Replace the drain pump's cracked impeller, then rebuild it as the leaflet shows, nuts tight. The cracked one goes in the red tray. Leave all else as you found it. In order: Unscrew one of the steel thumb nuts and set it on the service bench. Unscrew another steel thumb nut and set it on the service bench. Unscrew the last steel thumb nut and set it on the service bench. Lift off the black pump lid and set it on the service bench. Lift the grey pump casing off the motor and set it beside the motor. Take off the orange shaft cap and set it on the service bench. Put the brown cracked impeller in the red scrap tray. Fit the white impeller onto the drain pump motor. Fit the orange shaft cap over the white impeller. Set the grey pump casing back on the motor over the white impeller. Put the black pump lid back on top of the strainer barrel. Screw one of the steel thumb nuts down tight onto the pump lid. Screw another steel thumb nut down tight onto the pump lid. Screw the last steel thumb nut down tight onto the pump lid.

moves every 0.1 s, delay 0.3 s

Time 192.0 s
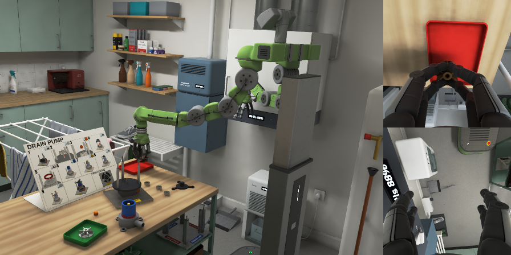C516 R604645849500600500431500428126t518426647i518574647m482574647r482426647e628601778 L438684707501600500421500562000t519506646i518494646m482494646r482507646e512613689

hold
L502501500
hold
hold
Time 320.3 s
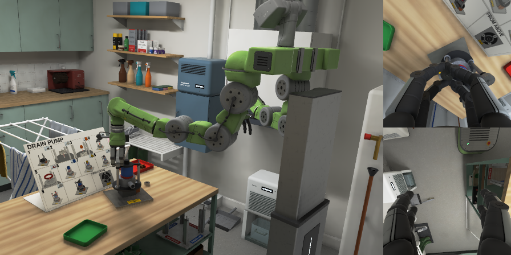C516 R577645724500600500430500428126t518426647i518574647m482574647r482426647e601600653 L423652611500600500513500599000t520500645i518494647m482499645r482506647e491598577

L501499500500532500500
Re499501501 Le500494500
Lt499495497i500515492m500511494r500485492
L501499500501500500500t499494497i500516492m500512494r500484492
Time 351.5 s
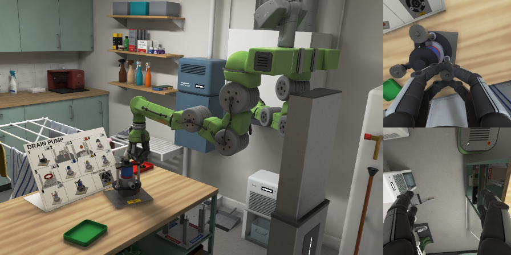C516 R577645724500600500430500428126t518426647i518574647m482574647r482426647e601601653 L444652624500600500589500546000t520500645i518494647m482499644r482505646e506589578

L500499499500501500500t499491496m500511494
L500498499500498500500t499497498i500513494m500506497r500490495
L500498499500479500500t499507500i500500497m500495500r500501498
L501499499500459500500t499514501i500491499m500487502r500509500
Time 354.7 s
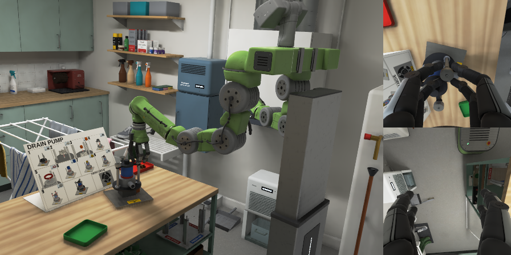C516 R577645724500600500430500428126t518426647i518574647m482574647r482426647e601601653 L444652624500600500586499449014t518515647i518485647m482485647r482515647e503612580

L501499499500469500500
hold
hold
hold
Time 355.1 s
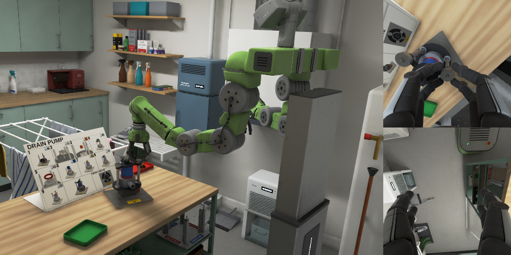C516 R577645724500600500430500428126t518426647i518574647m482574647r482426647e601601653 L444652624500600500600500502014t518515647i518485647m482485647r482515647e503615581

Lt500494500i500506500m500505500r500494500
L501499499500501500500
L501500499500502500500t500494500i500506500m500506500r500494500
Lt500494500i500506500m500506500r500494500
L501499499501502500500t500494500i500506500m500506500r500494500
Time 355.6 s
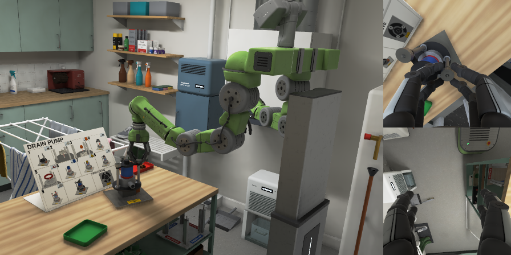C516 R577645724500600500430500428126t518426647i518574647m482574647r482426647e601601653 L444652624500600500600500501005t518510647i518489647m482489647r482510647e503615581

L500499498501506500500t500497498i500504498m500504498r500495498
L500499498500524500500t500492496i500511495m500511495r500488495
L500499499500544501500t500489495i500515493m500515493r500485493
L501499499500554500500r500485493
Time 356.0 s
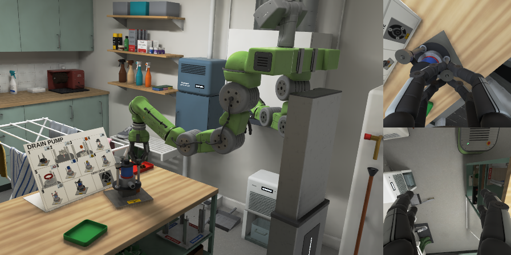C516 R577645724500600500430500428126t518426647i518574647m482574647r482426647e601601653 L444652624500600500600500496000t518507647i518493648m482492647r482507648e503615580

L501499498500555500500t500491496i500514494m500515493r500483492
L501499498500555500500t499491496i500515493m500514493r500483492
L501499498500556500500t499493496i500514493m500512494r500486493
L501499499500556500500t499491495i500517491m500514493r500483491
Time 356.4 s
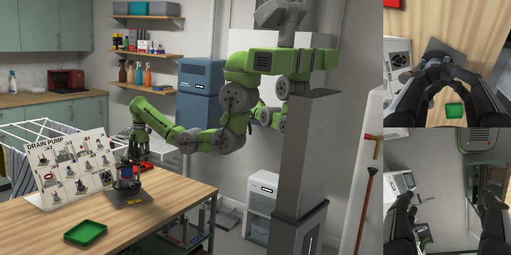C516 R577645724500600500430500428126t518426647i518574647m482574647r482426647e601601653 L444652624500600500572500431000t519502645i518496646m482497645r482504646e504612580

L501499499500556500500
L501499498500556500500
L501499498500556500500
L501499498500555500500
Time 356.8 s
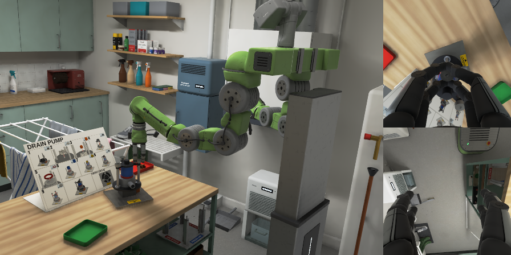C516 R577645724500600500430500428126t518426647i518574647m482574647r482426647e601601653 L444652624500600500497500400000t520502645i518495646m482498645r482504647e505608579

L501499499500556500500
L501499498500556500500
L501498498500556500500
L501499498500555500500
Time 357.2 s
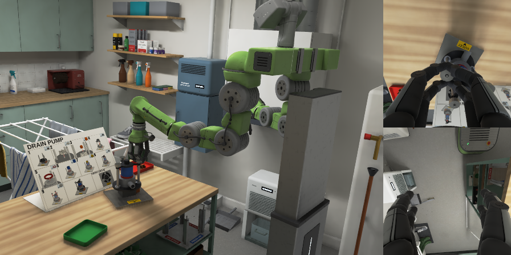C516 R577645724500600500430500428126t518426647i518574647m482574647r482426647e601601653 L444652624500600500424500435000t520501645i518495647m482498645r482504647e505605579

L501499498501555500500
L500499498501556500500
L500499498500556500500
L500499498500556501500
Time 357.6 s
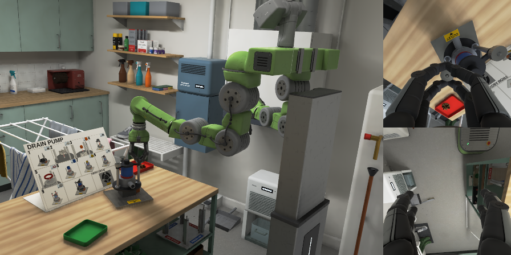C516 R577645724500600500430500428126t518426647i518574647m482574647r482426647e601601653 L445652624500600500401500512000t520501645i518495647m482498645r482505647e506601578

L500499498500556501500
L500498498500556500500
L500499499500556500500e498497501
Re499500501 L500499499501556500500e499504501
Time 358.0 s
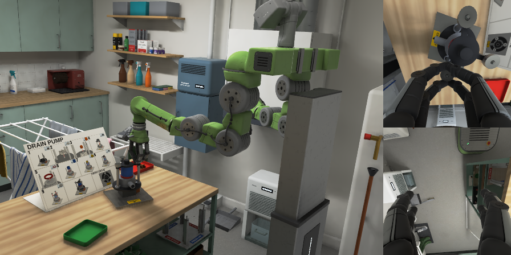C516 R577645724500600500430500428126t518426647i518574647m482574647r482426647e601601653 L445652624500600499452500588000t520501645i518495647m482498645r482505647e506597578

L500498499501555500500
L500499499500555500500
L500499499500556500500
L501499499500557500500
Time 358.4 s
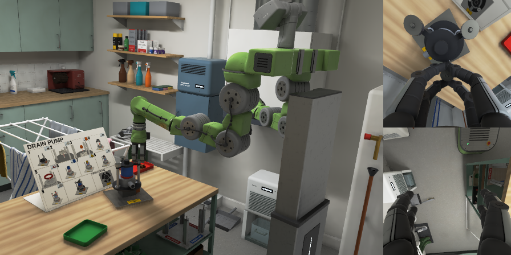C516 R577645724500600500430500428126t518426647i518574647m482574647r482426647e601601653 L444652624500600500532500595000t520501645i518495647m482498645r482505647e506597578

L501498499500552500500
L501498499500533500500
hold
hold
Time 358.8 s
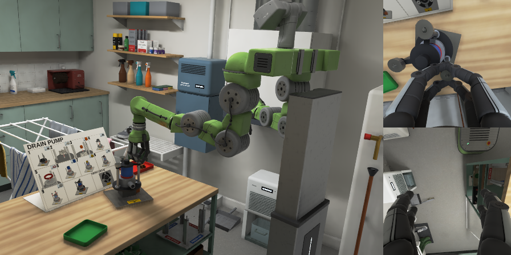C516 R577645724500600500430500428126t518426647i518574647m482574647r482426647e601601653 L444652624500600499586500550000t520501645i518495647m482498645r482505647e506593578

Lt499495498i500513494m500509496r500487494
hold
hold
L501498499500501500500t499496498i500510495m500507496r500489494
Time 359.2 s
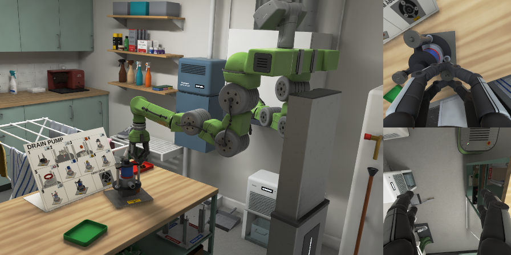C516 R577645724500600500430500428126t518426647i518574647m482574647r482426647e601601653 L444652624500600500591500541000t520502645i518495647m482498646r482505647e507592578

Re499499501 L501498499500498500500t499503499i500502497m500499498r500497496e498505501
Re499498501 L501498499500479500500t499511501i500493499m500490500r500507499e498508501
L501497499500459500500t499513501i500489500m500487501r500511500
L501497499500450500500t499512501i500488501m500488501r500512501
L501500499500448500500t499506501i500491501m500492501r500510501
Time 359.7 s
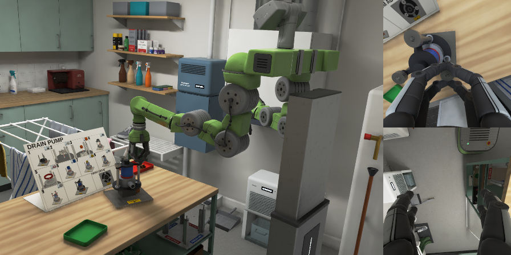C516 R577645724500600500430500428126t518426647i518574647m482574647r482426647e601601653 L444652624500600500581500559000t519508646i518493645m482493645r482507645e506594578

L501501499500448500500t500501501i500497501m500498501r500504501
L501500499500448500500t500499500i500501500r500499500
L500500499500448500500
L501500498500448500500
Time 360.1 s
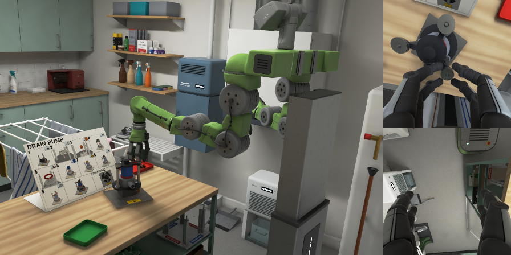C516 R577645724500600500430500428126t518426647i518574647m482574647r482426647e601600653 L445652624500600500516500599017t518516647i518483647m482484647r482517647e506598578

L501499498500447500500
L501499499500447500500e499505501
L500500499500448500500
L501500499500448500500
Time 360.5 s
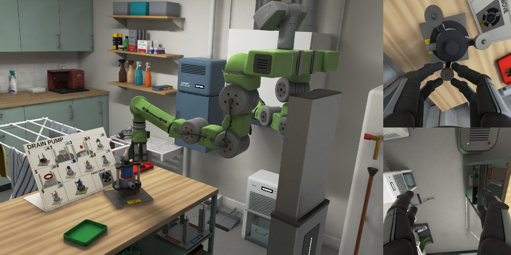C516 R577645724500600500430500428126t518426647i518574647m482574647r482426647e601600653 L445652624500600500450500587014t518515646i518485646m482485647r482515647e506603578

L501499499500448500500
L501499499500448500500
L500500499500448500500
L501500499500448500500
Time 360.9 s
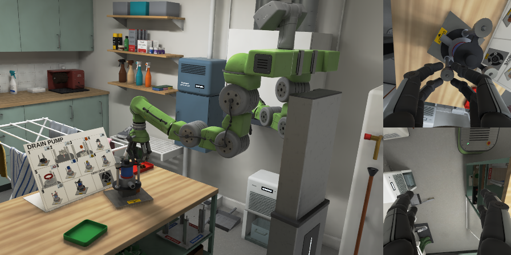C516 R577645724500600500430500428126t518426647i518574647m482574647r482426647e601600653 L445652624500600500404500526014t518515646i518485646m482485647r482515646e505606579

L501499499500448500500
L501499499500448500500
L500499499500448499500
L501500499500448499500e498502502
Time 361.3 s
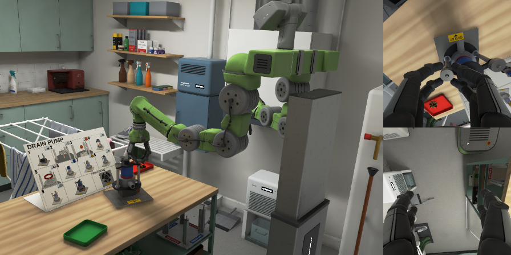C516 R577645724500600500430500428126t518426647i518574647m482574647r482426647e601600653 L445652624500600500413500451014t518515646i518485646m482485647r482515646e505610579

L500499499500448500500
L501500499500448500500e498500501
Re499503502 L501500499500448500500e500499501
L501500499500448500500
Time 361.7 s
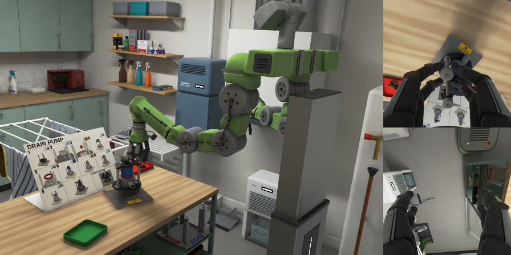C516 R577645724500600500430500428126t518426647i518574647m482574647r482426647e601600653 L444652624500600500482500402014t518515646i518485646m482485647r482515646e504612580

Re499503502 L501500499500448500500e499500500
L500499499500448500500e499498500
L501499499500448500500e499501500
L501500498500448501500e499502500
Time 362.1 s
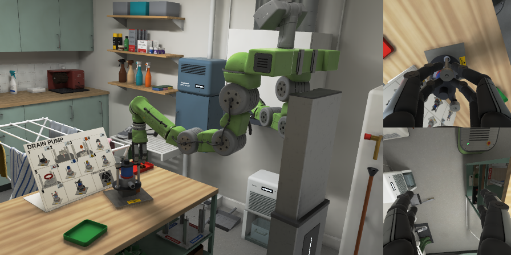C516 R577645724500600500430500428126t518426647i518574647m482574647r482426647e601601653 L444652624500600500549500413014t518515646i518485646m482485647r482515646e503612580

L500499499500448501500
L501500499500451500500
L501499499501469500500
hold
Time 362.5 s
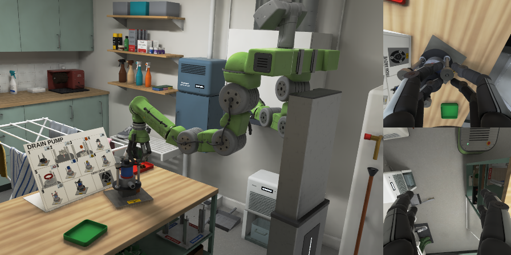C516 R577645724500600500430500428126t518426647i518574647m482574647r482426647e601601653 L444652624500600500596500472014t518515646i518485646m482485647r482515646e503613580

L501499499500499500500
hold
hold
hold
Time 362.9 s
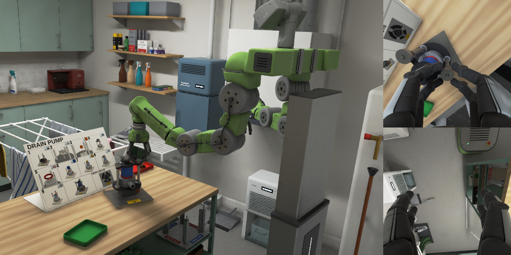C516 R577645724500600500430500428126t518426647i518574647m482574647r482426647e601601653 L444652624500600500600500499014t518515646i518485646m482485647r482515646e503614580

hold
Lt500496500i500505500m500506500r500495500
L500500499500501500500
L500499498500502500500t500496500m500506499r500495500
L501499498500502500500t500496500i500505500m500506499r500495500
L501499499500502500500t500496500i500505500m500506500r500495500
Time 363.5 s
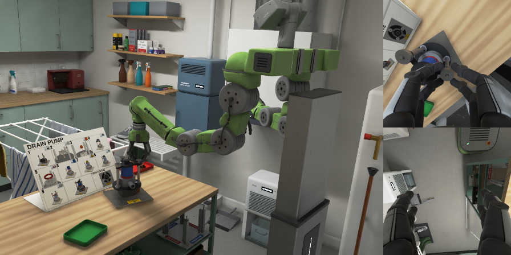C516 R577645724500600500430500428126t518426647i518574647m482574647r482426647e601601653 L444652624500600500600500498008t518512646i518488647m482488647r482512647e503614580

L501499499500505500500t500501500i500500499r500495500
L501500499500524500500t500498499i500504498m500503498r500497498
L501500499500544500500t500494497i500510495m500508495r500491495
L501499499500553500500t500490496i500514494m500512493r500487493
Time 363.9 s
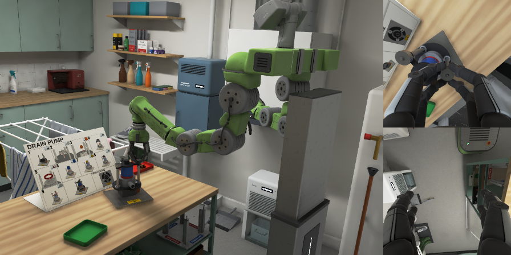C516 R577645724500600500430500428126t518426647i518574647m482574647r482426647e601601653 L444652624500600500600500493003t519510647i518490647m482493647r482508647e503614580

L501499499501555500500i500514495m500513494r500486494
L501499499501555500500t500492496i500514493m500514493r500485493
L501499498500556500500t500492496i500514493
L501499498500556500500i500514493m500515493r500485493
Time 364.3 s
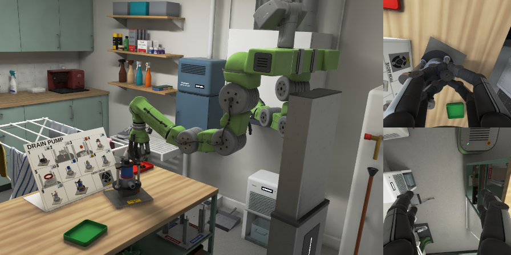C516 R577645724500600500430500428126t518426647i518574647m482574647r482426647e601601653 L444652624500600500562500422000t519506645i518494646m482495646r482506646e504611580

L501499499500555500500m500512494
L501499499500555500500
L501499498500555500500
L501499498500555500500
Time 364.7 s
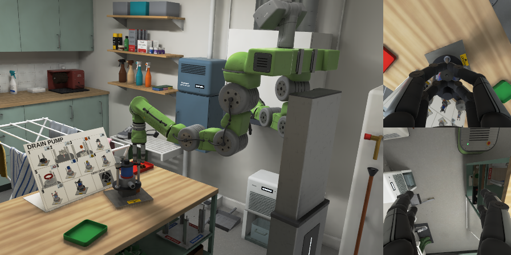C516 R577645724500600500430500428126t518426647i518574647m482574647r482426647e601601653 L444652624500600500495500400000t519506645i518494645m482498645r482504645e505608579

L501499498500555500500
L501499498500555500500
L501499498500555500500
L501499498500556500500
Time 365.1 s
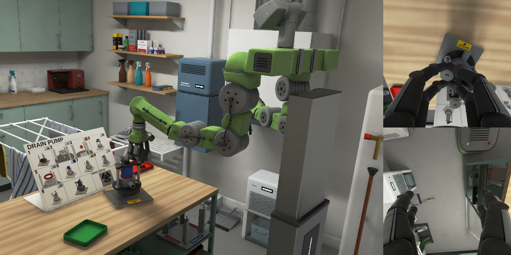C516 R577645724500600500430500428126t518426647i518574647m482574647r482426647e601601653 L444652624500600500423500436000t519506645i518494645m482498644r482505645e505604579

L501499498501556500500r500486493
L500499498501555500500
L500499498500555501500
L500499498500555501500
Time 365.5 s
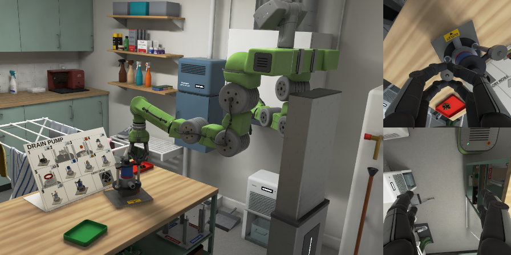C516 R577645724500600500430500428126t518426647i518574647m482574647r482426647e601601653 L445652624501600500401501514000t519506645i518494645m482499644r482505646e506600578

L500499498500555500500e499496501
L500499498500556500500
L500499499500556500500e499498501
L500499499500555500500
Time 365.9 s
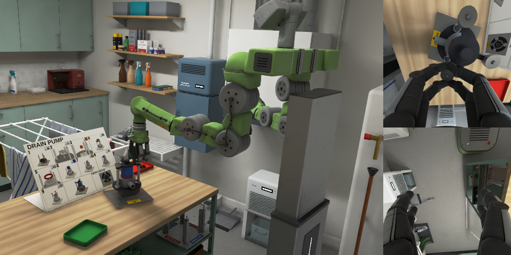C516 R577645724500600500430500428126t518426647i518574647m482574647r482426647e601601653 L445652624500600500443500582000t519506645i518494645m482499644r482505646e506598578

Re499499501 L500499499501555500500e499502501
L500499499501555500500
L500499499500556500500
L500499499500556500500
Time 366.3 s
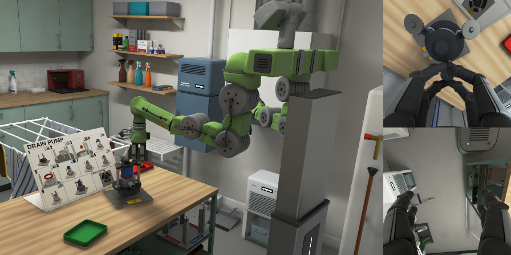C516 R577645724500600500430500428126t518426647i518574647m482574647r482426647e601601653 L445652624500600500522500598000t519506645i518494645m482498644r482505646e506597578

L500499499500552500500
L501499499500532500500
hold
L501499499501502500500t499493498i500512495m500508496r500488494
